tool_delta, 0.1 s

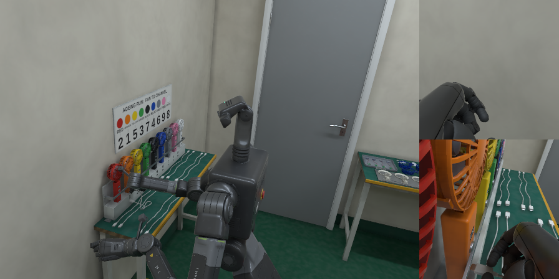R -352 930 1454, -40 87 29, 45 -9 89, 2, tips 17 34 107, 18 57 108, 6 45 63, -10 43 56, -22 42 51. L -353 860 931, -53 67 53, 84 34 42, 12, tips 17 -28 107, 17 -66 108, 7 -44 74, -10 -40 66, -22 -40 59. Base. Camera 1023, 3 38 92, 100 -7 0

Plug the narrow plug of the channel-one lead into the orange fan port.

R503498501500500500498t501510495i502491495m500500500r500499500l500500500 L500500500500500500501t500500500i500500500m500500500r500500500l500500499 B500500500
